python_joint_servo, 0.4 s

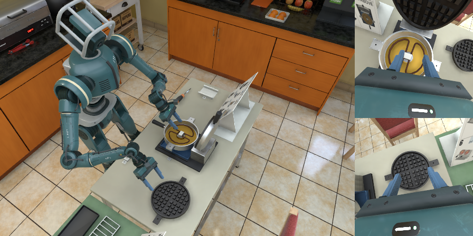R joints 26 46 -28 104 26 -74 -137, 559 -344 172, 63 -14 -76, -22 -98 0, 70. L joints 44 12 -58 105 11 -99 -121, 511 27 200, 63 3 -78, 1 -100 -3, 48. Torso joints 487. Base. Camera 910 -907 1358, -27 62 -74, 92 40 1
right.servo_j([0.462, 0.804, -0.481, 1.808, 0.458, -1.287, -2.392])
right.gripper.move(0.070)
left.servo_j([0.774, 0.218, -1.012, 1.836, 0.187, -1.721, -2.111])
left.gripper.move(0.048)
torso.move(0.487)
base.move(0.000, 0.000, 0.000)

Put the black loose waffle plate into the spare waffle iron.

right.servo_j([0.462, 0.804, -0.482, 1.812, 0.455, -1.290, -2.389])
left.servo_j([0.773, 0.221, -1.010, 1.841, 0.187, -1.721, -2.111])
base.move(0.004, -0.021, 0.017)
